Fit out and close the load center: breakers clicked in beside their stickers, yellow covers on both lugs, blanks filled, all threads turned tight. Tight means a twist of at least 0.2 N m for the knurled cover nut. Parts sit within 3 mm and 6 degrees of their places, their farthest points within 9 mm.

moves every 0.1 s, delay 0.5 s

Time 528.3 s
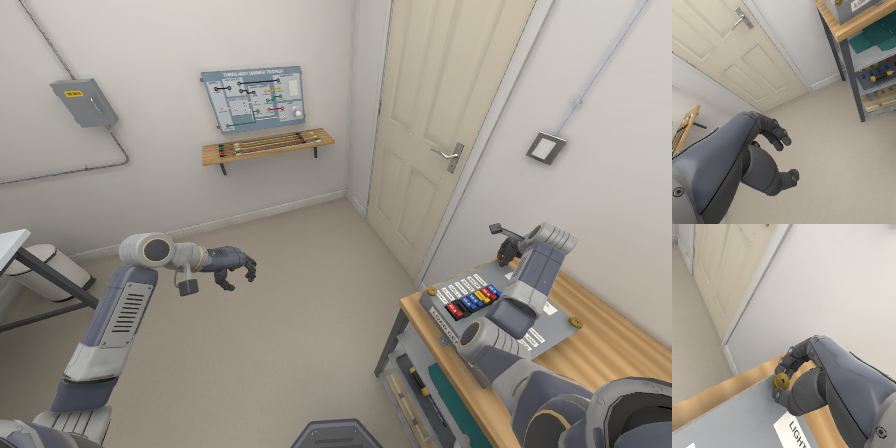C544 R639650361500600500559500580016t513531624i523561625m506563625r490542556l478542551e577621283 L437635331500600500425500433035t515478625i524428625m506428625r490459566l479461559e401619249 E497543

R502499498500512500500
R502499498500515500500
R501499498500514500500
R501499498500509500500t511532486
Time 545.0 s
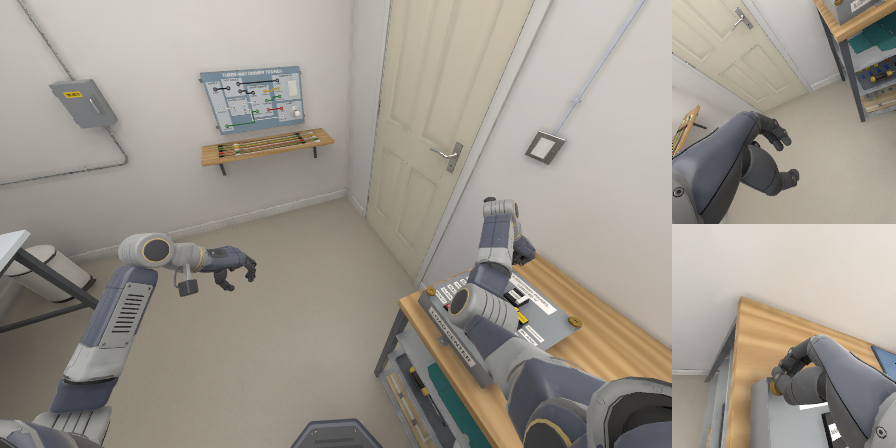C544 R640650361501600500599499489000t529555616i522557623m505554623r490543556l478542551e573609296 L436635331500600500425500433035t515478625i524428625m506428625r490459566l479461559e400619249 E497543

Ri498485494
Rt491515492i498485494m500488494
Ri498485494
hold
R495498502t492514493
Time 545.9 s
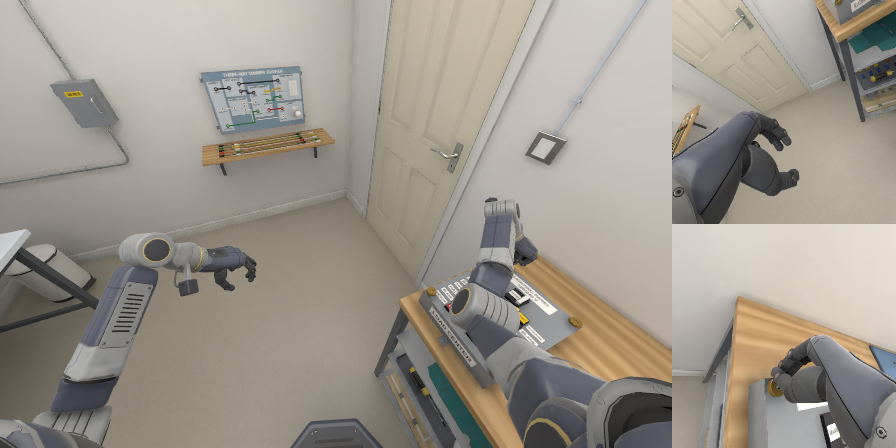C544 R642649360501600499599499488000t530554618i522557625m508551623r490543556l478542551e574609296 L436635331500600500425500433035t515478625i524428625m506428625r490459566l479461559e401619249 E497543

R494491498500495501500t485465507m499513502
R494492496499494501500t487468504m499504500r500500502l500500502
R498488498499492501500t491480500i500501500m499500500r500500502
R500486499500491501500t500499500r500500502
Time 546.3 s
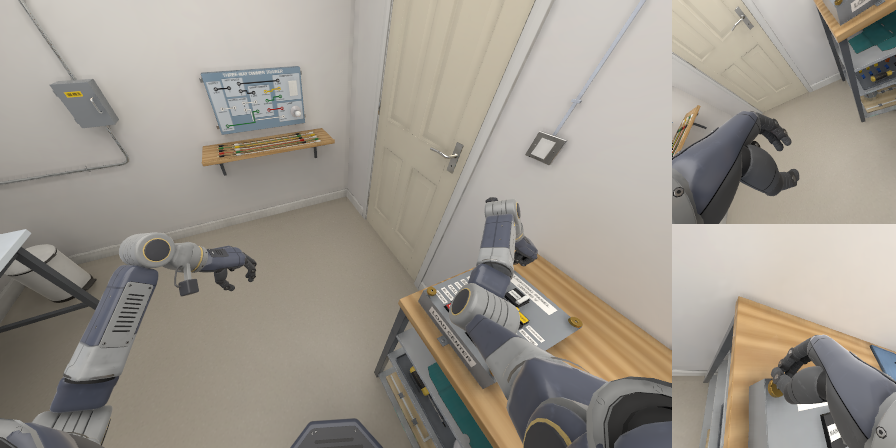C544 R642649361501600501599499489000t527550618i523563625m507560624r490542559l479540555e574609296 L436635331500600500425500433035t515478625i524428625m506428625r490459566l479461559e400619248 E497543

R500491499500494500500t503507500r500500502
Rt504509500r500500502
hold
Rr500499501
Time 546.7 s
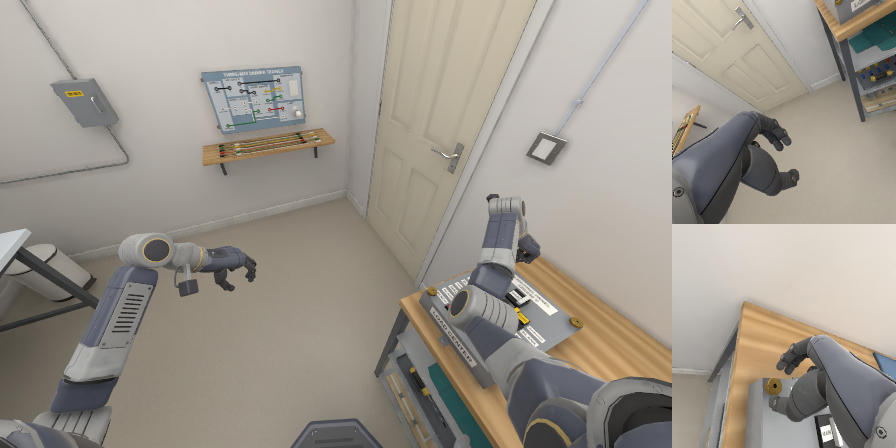C544 R641644361500600500600500498043t511514624i524571625m507572625r490541563l478539559e574610296 L437635331500600500425500433035t515478625i524428625m506428625r490459566l479461559e401619249 E497543

Rt501500500i500501500m500501500
R500499499
R499497497i500501500
R495493492
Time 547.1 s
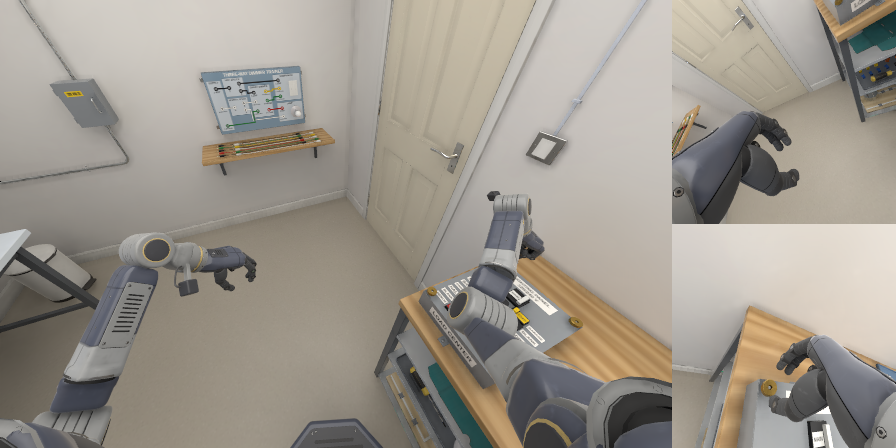C544 R641642361500600500600500503036t514521624i524571625m507572625r490541566l478539559e573611295 L437635331500600500425500433035t515478625i524428625m506428625r490459566l479461559e401619249 E497543

R490488485
R484482477
R480477472
R478475470
R478475469
R479476470
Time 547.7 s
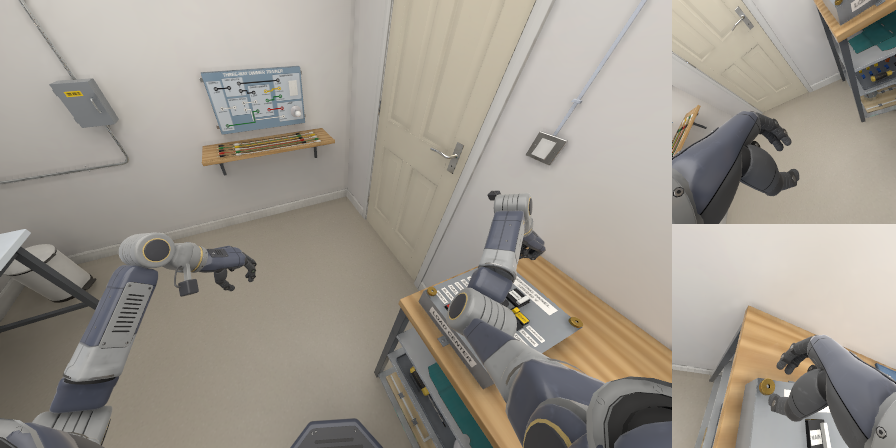C544 R639640359500600500600500503037t515521624i524572625m507573625r490540566l478539559e571613293 L437635331500600500425500433035t515478625i524428625m506428625r490459566l479461559e401619249 E497543

R482478473
R486483480
R491489487
R496495494
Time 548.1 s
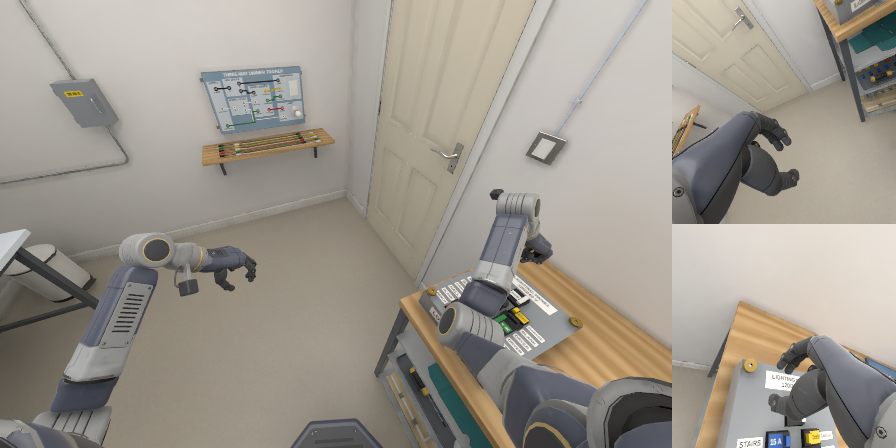C544 R631630347500600501600500503037t515521624i524572625m507573625r490540566l478539559e567619288 L437635331500600500425500433035t515478625i524428625m506428625r490459566l479461559e401619249 E497543

hold
hold
hold
hold
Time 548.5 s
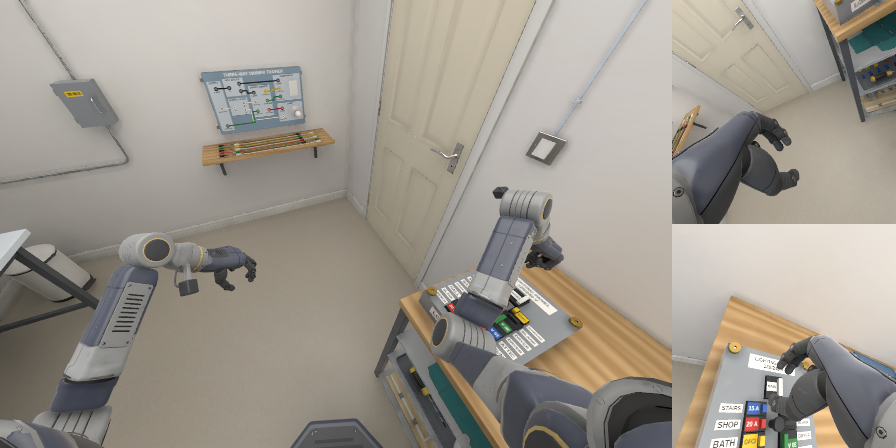C544 R624622338500600501600499503037t515521624i524572625m507573625r490540566l478539559e565622286 L437635331500600500425500433035t515478625i524428625m506428625r490459566l479461559e401619249 E497543

hold
R501499498
hold
hold
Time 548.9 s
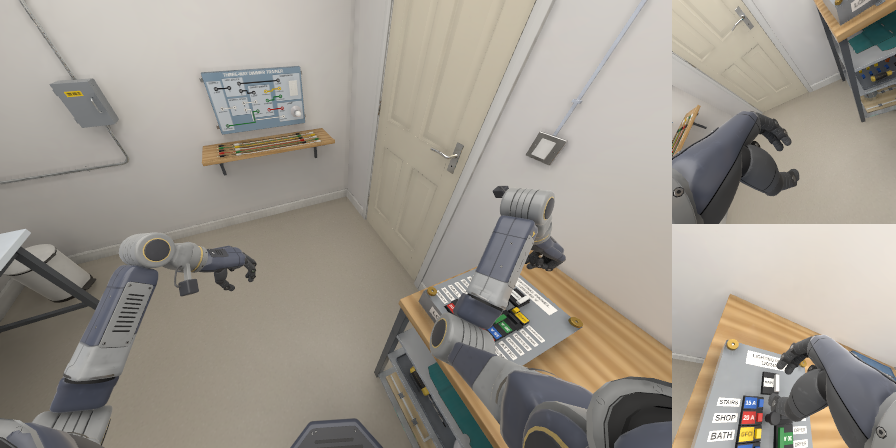C544 R623621337500600500600500503037t515521624i524572625m507573625r490540566l478539559e564621287 L437635331500600500425500433035t515478625i524428625m506428625r490459566l479461559e401619249 E497543

R506499489500497500500
R513498479500493500500
R521498468500488501500
R526497460500485501500
R528497455500484500500
R528497455500483500500
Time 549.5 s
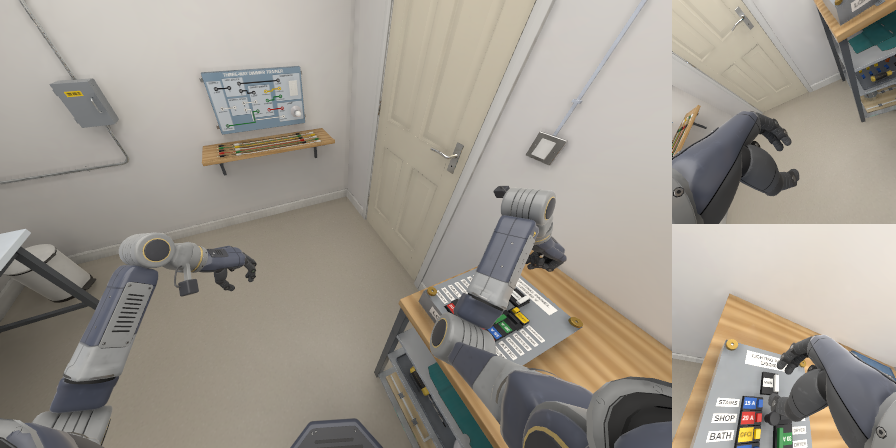C544 R624621336500600500600500504037t515521624i524572625m507573625r490540566l478539559e565622286 L437635331500600500425500433035t515478625i524428625m506428625r490459566l479461559e401619249 E497543

R528497455500483500500
R529497455500483500500
R529497456500483500500
R528496456500483499500
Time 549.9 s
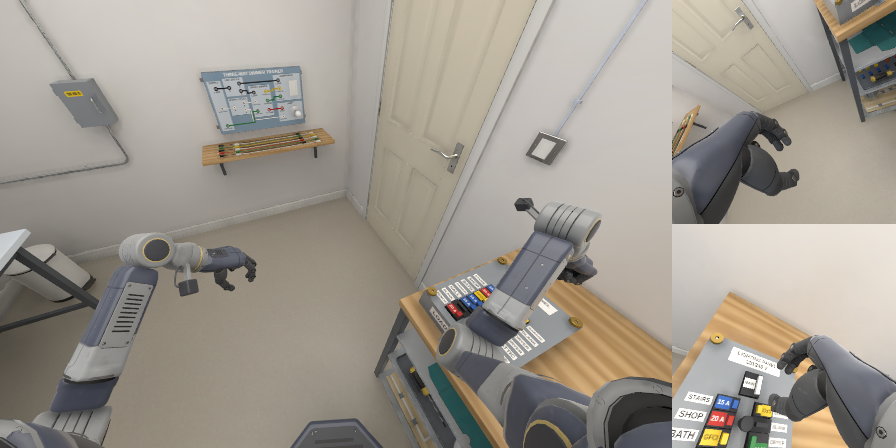C544 R633620322499600500597501522037t515521624i524572625m507573625r490540566l478539559e570626279 L437635331500600500425500433035t515478625i524428625m506428625r490459566l479461559e401619249 E497543

R528497455500483500500
R528497455500484500500
R528497455500484500500
R528497455500483500500
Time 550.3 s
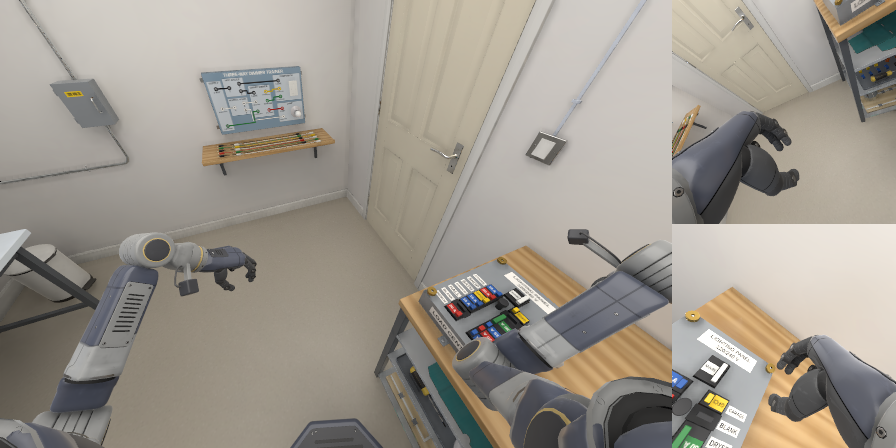C544 R646619303499600500589501546037t515521624i524572625m507573625r490540566l478539559e579626275 L437635331500600500425500433035t515478625i524428625m506428625r490459566l479461559e401619249 E497543

R527497456500483500500
R526497458500485499500
R520497467500488499500
R513497478500492499500
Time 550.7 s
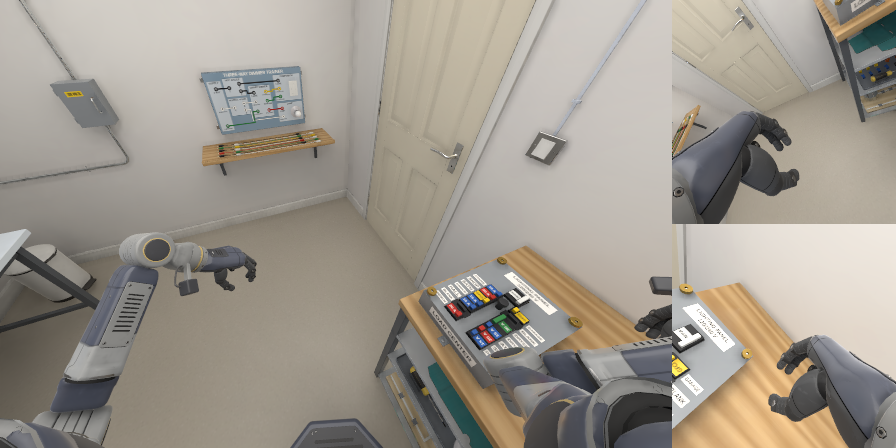C544 R658618284499600500574501567037t515521624i524572625m507573625r490540566l478539559e592621270 L437635331500600500425500433035t515478625i524428625m506428625r490459566l479461559e401619249 E497543

R506498489499496500500
hold
hold
hold
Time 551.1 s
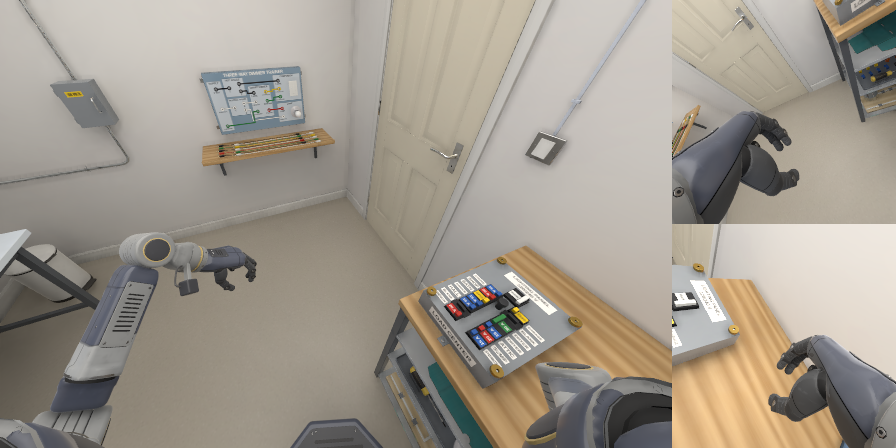C544 R670617266499600500557500582037t515521624i524572625m507573625r490540566l478539559e606614262 L437635331500600500425500433035t515478625i524428625m506428625r490459566l479461559e401619249 E497543

hold
hold
hold
R498500499
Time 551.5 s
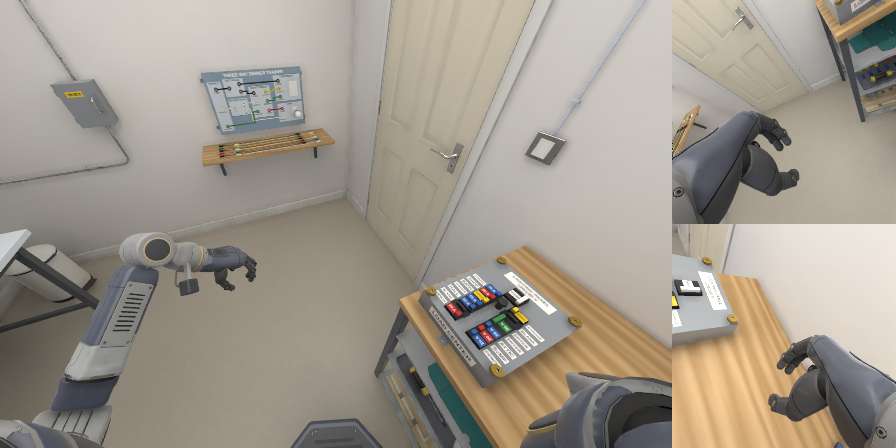C544 R673616262499600499552501586037t515521624i524572625m507573625r490540566l478539559e608612260 L437635331500600500425500433035t515478625i524428625m506428625r490459566l479461559e401619249 E497543

hold
R499499499
hold
hold
hold
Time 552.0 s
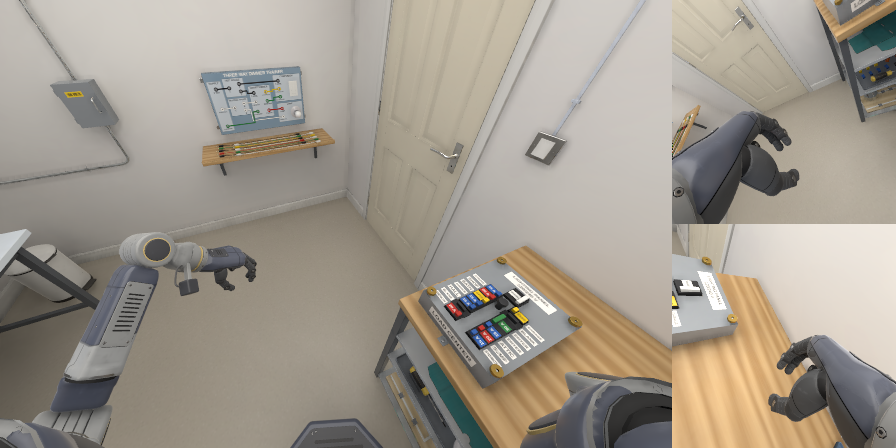C544 R672617262499600499552501585037t515521624i524572625m507573625r490540566l478539559e608612260 L437635331500600500425500433035t515478625i524428625m506428625r490459566l479461559e401619249 E497543

hold
hold
hold
hold
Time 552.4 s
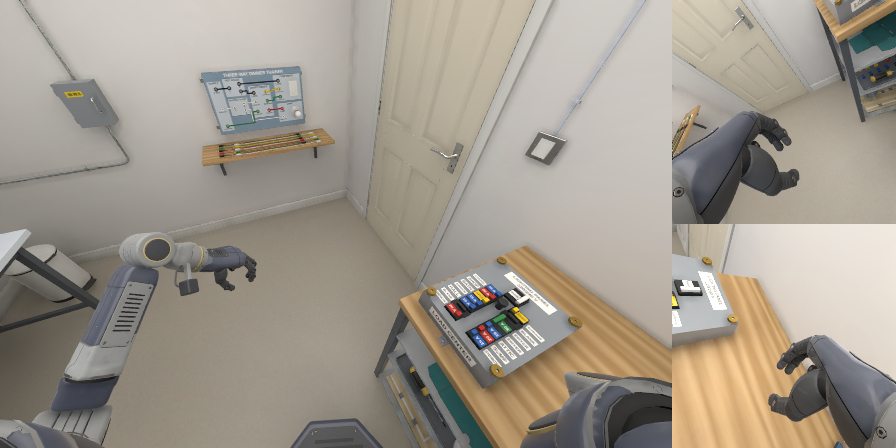C544 R672617262499600499552501585037t515521624i524572625m507573625r490540566l478539559e608612260 L437635331500600500425500433035t515478625i524428625m506428625r490459566l479461559e401619249 E497543

hold
hold
hold
hold
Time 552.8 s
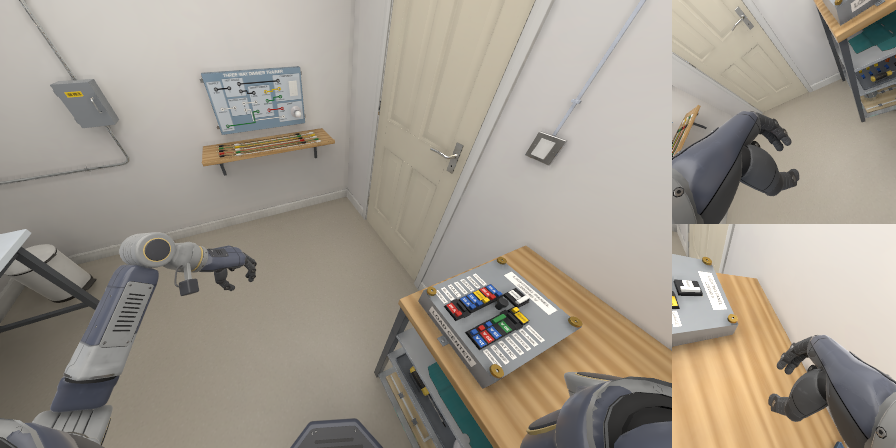C544 R672617262499600499552501585037t515521624i524572625m507573625r490540566l478539559e608612260 L437635331500600500425500433035t515478625i524428625m506428625r490459566l479461559e401619249 E497543

done
